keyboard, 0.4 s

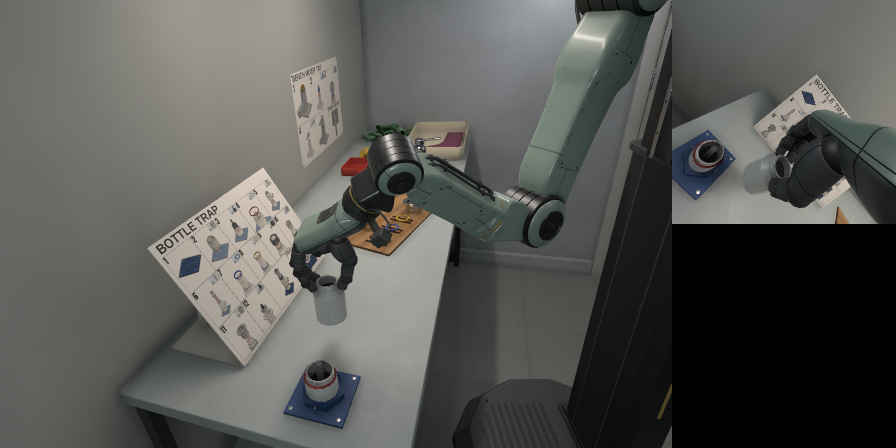R -58 430 599, 0 99 17, -98 -3 20, 33, tips 20 29 148, 31 81 150, 8 81 149, -14 51 67. Base. Camera 617, -5 47 88, 100 10 0

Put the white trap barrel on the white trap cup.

> a19 f3 s78 i1 e5 x14
